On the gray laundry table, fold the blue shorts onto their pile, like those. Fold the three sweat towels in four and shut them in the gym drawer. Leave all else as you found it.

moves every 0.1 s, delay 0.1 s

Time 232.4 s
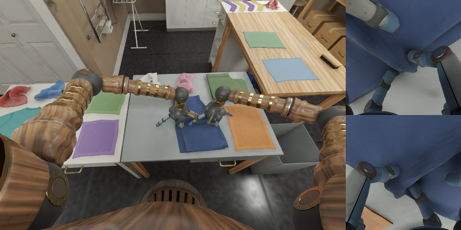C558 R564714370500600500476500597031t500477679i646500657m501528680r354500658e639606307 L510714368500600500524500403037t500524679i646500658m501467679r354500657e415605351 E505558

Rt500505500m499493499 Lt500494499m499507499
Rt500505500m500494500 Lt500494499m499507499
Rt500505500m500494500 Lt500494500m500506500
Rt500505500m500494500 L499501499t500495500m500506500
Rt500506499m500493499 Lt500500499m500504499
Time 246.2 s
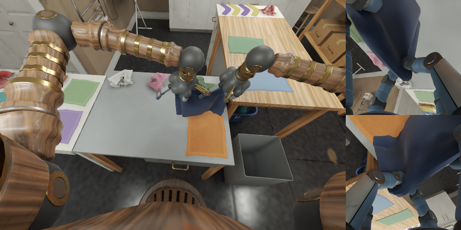C558 R564642372492594533477466591003t500492677i616500677m500515678r384500677e658574293 L509642370492594533523534409003t500508675i624500674m502485675r385500677e412559358 E505558

R499498507 L499499508
R499499515501501500500 L499499516501501500500
R499499520 L499499522
R500499523502501500500 L499499524502501500500e501500500
R500499525502501500500 L500499526502501500500e500497500
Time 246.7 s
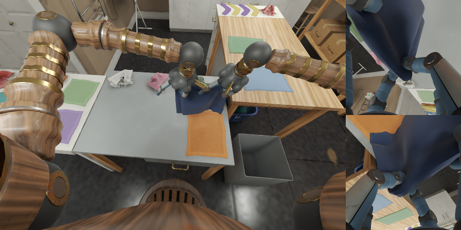C558 R564642381492594534478465591003t500492677i616500677m500515678r384500677e655574297 L509642380492594534522535409003t500508675i624500674m502485675r385500677e412560358 E505558

R500498526502501500500e491500514 L500499528502501500500e503499501
R500498528502501500500e490499515 L500498530502501500500e502501501
R500498530502502500500e489501515 L499498532502502500500e503501500
R499499531502502501500e488503516 L499500534502502500500e504502501
R500498533503502500500e488501516 L500499536503502500500e504502501
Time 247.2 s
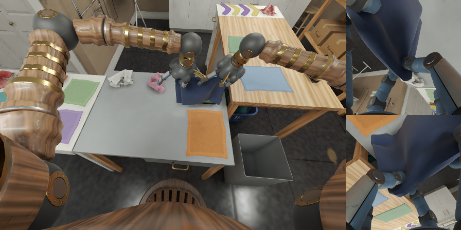C558 R565642396493593536480463591003t500492677i616500677m500515678r384500677e651575303 L510642396492593536520537409003t500508675i624500674m502485675r385500677e413559358 E505558

R501499535503501500500e486503517 L500499537503502500500e506503501
R501498536503501500500e485504518 L500499537503501500500e507503502
R501498536503502500500e484503518 L500499538503501500500e510504502
R500499536503502501500e483503519 L501499540503502500500e513505504
R501499537503502501500 L501499540503502500500e514504503
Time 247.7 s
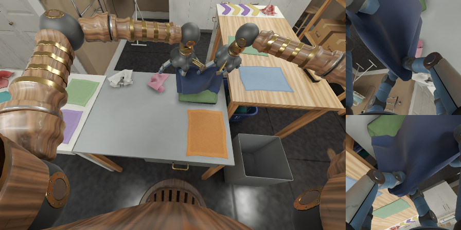C558 R566642418493591540483459590003t500493677i616500677m501515678r384500677e643575314 L511642420493591540517541410003t500508675i624500674m502485675r385500677e418560359 E505558

R502498537503502500500 L501499540503502500500e515506503
R501498537503502500500 L501498540503502500500e516508503
R501498537503502500500 L501498540503502500500e519506503
R501499537503502500500 L501499539503502500500
R502499536 L501499538503502500500
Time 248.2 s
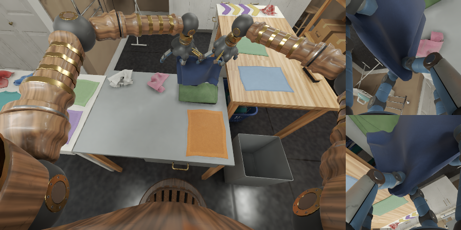C558 R567641440494590544487456589003t500493677i616500677m501515678r384500677e632575323 L512642442494590543513543411003t500508675i624500674m502485675r385500677e427562360 E505558

R502499534503502500500e476503518 L502499537504502500500e523508503
R502499533503502500500e475501518 L502500536e527508502
R502501531503502500500e474503518 L502501534503501500500e529510501
R502504530e473506516 L502504531503502500500e530513501
R502507527503501500500e474508516 L502506529503502500500e531514500
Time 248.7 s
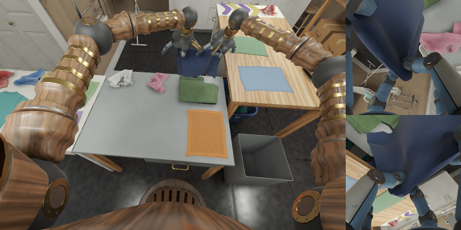C558 R569644458494589546489454588003t500493676i616500677m501515678r384500677e620577332 L514644462494589546511546412003t500508675i624500674m502485675r385500677e439566361 E505558

R502509525503502500500e474508514 L502509527503501500500e533515499
R501510522 L502510523503501500500
R501509519502501500500 L502510521503501500500
R501509517503501500500 L501510518503501500500
R501507514 L501508515
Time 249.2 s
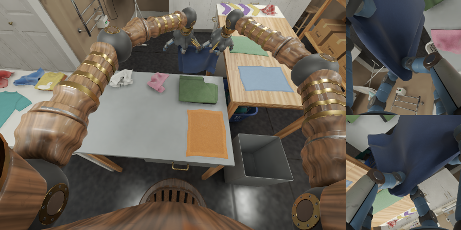C558 R570649470495587548491451587003t500493676i616500677m501515678r384500677e611579336 L515649475495588548509548413003t500508675i624500674m502485675r385500677e452571360 E505558

R500503507 L500504508
R499500501
hold
hold
hold
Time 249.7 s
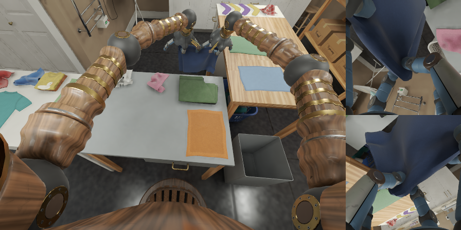C558 R570651474495587550491450586003t500493676i616500677m501515679r384500677e606581338 L516651479495587549509550414003t500508675i624500674m502485675r385500677e459574359 E505558

hold
hold
L499498496
hold
hold
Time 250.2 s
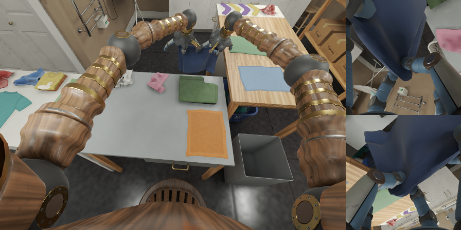C558 R570651474495587550491450586003t500493676i616500677m501515679r384500677e606581338 L516651479495587549509550414003t500508675i624500674m502485675r385500677e458574359 E505558

hold
hold
hold
hold
hold
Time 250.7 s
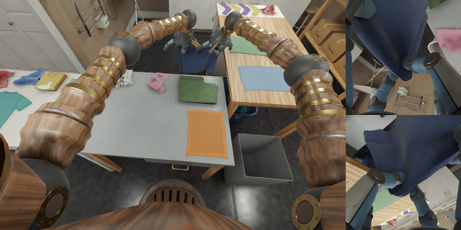C558 R571651474495587550491450586003t500493676i616500677m501515679r384500677e607581338 L516651479495587549509550414003t500508675i624500674m502485675r385500677e458574359 E505558

hold
hold
hold
L498498497
hold
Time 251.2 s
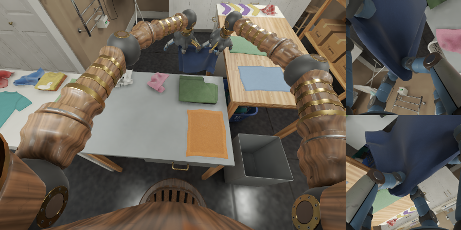C558 R571651474495587550491450586003t500493676i616500677m501515679r384500677e607581338 L516651479495587549509550414003t500508675i624500674m502485675r385500677e458574359 E505558

hold
hold
hold
hold
hold
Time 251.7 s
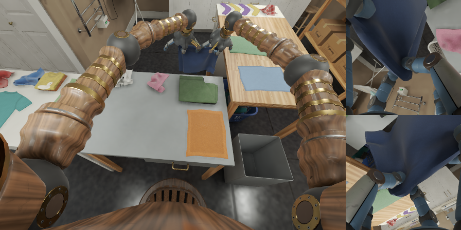C558 R571651474495587550491450586003t500493676i616500677m501515679r384500677e607581338 L516651479495587549509550414003t500508675i624500674m502485675r385500677e458574359 E505558

hold
hold
hold
hold
hold
hold
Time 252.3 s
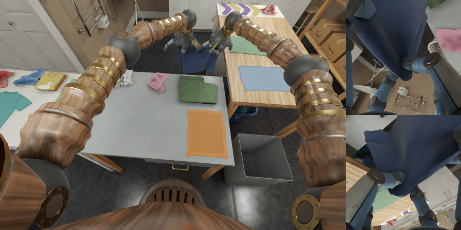C558 R571651474495587550491450586003t500493676i616500677m501515679r384500677e607581338 L516651479495587549509550414003t500508675i624500674m502485675r385500677e458574359 E505558

hold
hold
hold
hold
R499499497 L498499497
R499502495 L498502495
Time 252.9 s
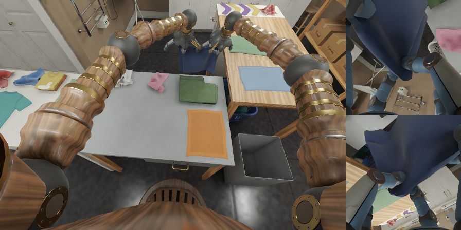C558 R571651474495587550491450586003t500493676i616500677m501515679r384500677e607581338 L516651479495587549509550414003t500508675i624500674m502485675r385500677e458574359 E505558

R498505494 L498505492
R498507493 L497507491
R498508492 L497508491
R499509491 L498509491
R499509490e499505500 L498510490
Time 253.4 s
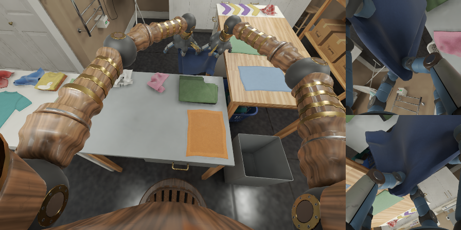C558 R570655471495587550491450586003t500493676i616500677m501515679r384500677e609584337 L516655476495587550509550414003t500508675i624500674m502485675r385500677e454576359 E505558

R498510489e500505499 L497511489
R498510489 L497511488
R498511488 L497512488e499506499
R499512488 L498512487
R498513487 L498511487
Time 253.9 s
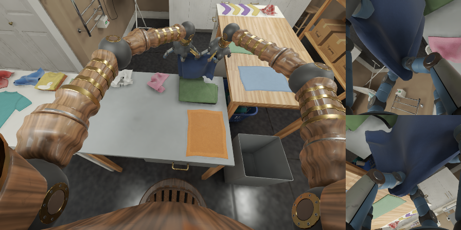C558 R570662466495587550491450586003t500493676i616500677m501515679r384500677e614588333 L515663471495587550509550414003t500508675i624500674m502485675r385500677e448578360 E505558

R498513487 L497513486
R498513486 L497513486
R497513485 L498513485501501500500
R498513485 L497514485502501500500
R498513485e502507497 L497515485502500500500e496507499
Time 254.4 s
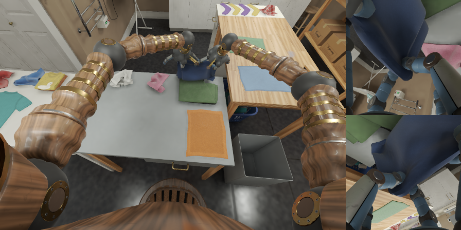C558 R569670459495586550491450586003t500493676i616500677m501515679r384500677e618593329 L514670464495586551508551414003t500508675i624500674m502485675r385500677e441582359 E505558

R497514485 L498514484502500500500
R498514485 L497513484503500500500
R498515484501499499500 L497515484503500500500
R497514484503498499500 L498515484503500501500
R498514483504497498500 L497514483
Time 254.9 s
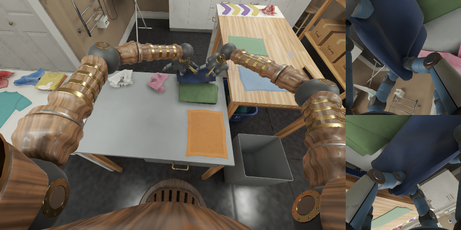C558 R568679451495586551490449585003t500493676i616500677m501515679r384500677e623598325 L514679456495583555508555417003t500508675i624500674m502485675r385500677e436585359 E505558

R498513484504496498500 L497513484502500500500
R498507490e502505496 L498508490e500505499
hold
hold
R499499499
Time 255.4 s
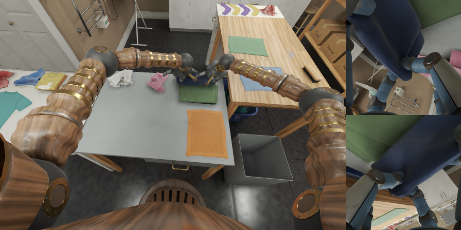C558 R568683447495584555486445582003t500493676i616500677m501515679r384500677e626600322 L513684452495582557508557418003t500508675i624500674m502485675r385500677e434587359 E505558

hold
hold
L499498500
R500498499
hold
hold
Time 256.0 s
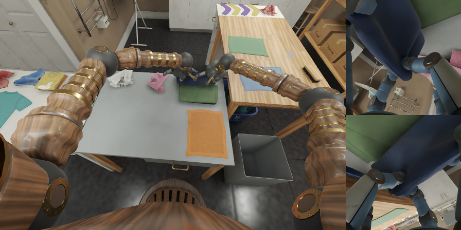C558 R568683447495584554486445583003t500493676i616500677m501515679r384500677e626600322 L513684452495582557508557418003t500508675i624500674m502485675r385500677e435587359 E505558

L498499499
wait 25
R499505492502498499500 L498505493502500500500
R498512486504497498500 L498512487503500500500
R498515483505496497500 L498515483503500501500
R498514483505496497500 L497514484503500501500
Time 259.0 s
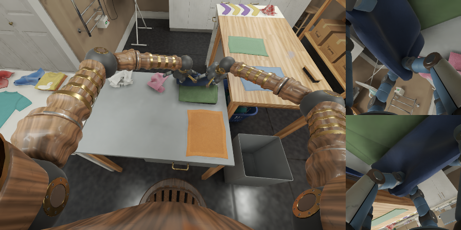C558 R568686444495582557483444581003t500493676i616500677m501515679r384500677e628603319 L513686449495581558508559419003t500508675i624500674m502485675r385500677e433588358 E505558

R498513483504496498500e505511490 L497514484503500500500e500509498
R498513484504496498500e504510491 L497513485
R498511485504497498500 L497512484502500500500
R497512484504497498500 L497512484503500500500
R498510484504497498500 L498511484503500501500
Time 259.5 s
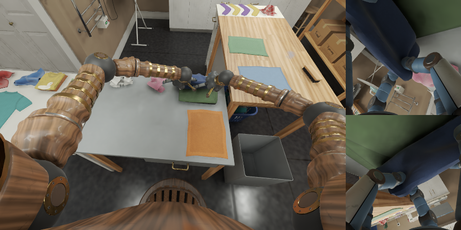C558 R567694436494578563475438574003t500493676i616500677m500515679r384500677e632610312 L512694442494578562508562422003t500508675i624500674m502485675r385500677e431593357 E505558

R498509484504497499500 L498510485502500501500
R499509485503497499500 L497508486502500500500
R498508486503497498500 L497508486502500500500e499507498
R498507487 L498508486502500500500e502506499
R498506487 L498507487502500500500e503506499
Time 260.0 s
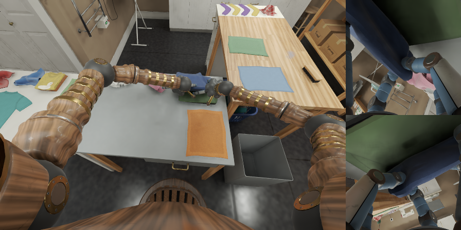C558 R566699429493574567469434568002t500494676i616500677m500516679r384500677e635617304 L511700434494576565507566425003t500508675i624500674m502485675r385500677e429597356 E505558

R499505488 L498506488502500500500
R498505488e501504495 L498505488
R498505488e501503497 L498505488501500500500
R499504490 L498504490502500500500
R499501494
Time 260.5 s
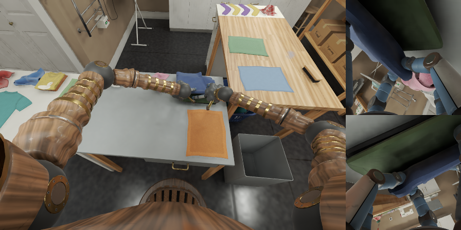C558 R566703422493573568468434568003t500494676i616500677m500516679r384500677e636620299 L511703428494574567507568427003t500507675i624500674m502485675r385500677e428600355 E505558

R499500497 L499500497
hold
hold
R499499499501499499500
hold
hold
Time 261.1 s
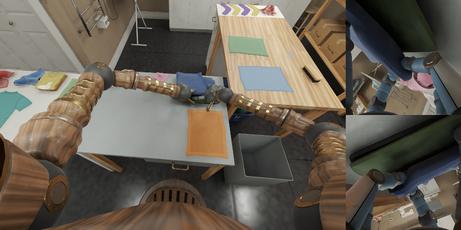C558 R566703421492573568468434568003t500494676i616502677m500516679r384500677e637621298 L511704427494573568507568427003t500507675i624500674m502485675r385500677e427600355 E505558

R500499497 L499499498
R501499495 L500499497
R501499494 L501499496
R502499493 L502500495
R502499492 L502500494
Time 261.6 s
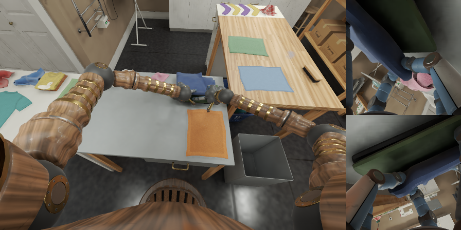C558 R566703420492573568468434567003t500494676i616501677m500516679r384500677e638621297 L511704426494573568507568427003t500507675i624500674m502485675r385500677e427601355 E505558

R502499492 L503500494
R502499491 L503500494
R503499491 L502500494
R503498491t500522484i498500500m500461470r502500501 L502500494
R502498492t500517489i496500501m500468478r504500501 L503500494
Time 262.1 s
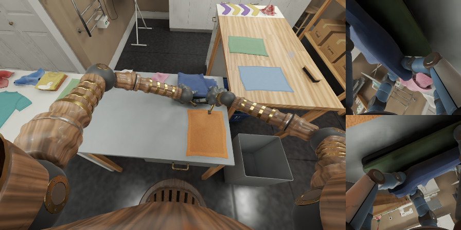C558 R568703416493573568468434567003t500494676i616500677m500516679r384500677e640622293 L513704423494573568507568427003t500507675i624500674m502485675r385500677e428602354 E505558

R502499492t500518488i498500501m500467477r503500501 L502500494
R502499493r501500500 L502500495e507499501
R501499493t500513492i499500501m500474483r501500500 L502500496e507499501
R501499494i500499500m500475484r499500500 L501499496
Ri501500499
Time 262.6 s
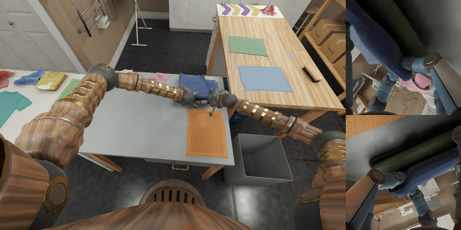C558 R569704412493573568468434567004t500493677i613500679m500516679r388500678e642622290 L515705421494573568507568427003t500507675i624500674m502485675r385500677e430602355 E505558

Rt500512493m500477486r498500499
Ri502500499
Rr499500499
Rm500476485
R498496498r499500500 L499498499
R496492498
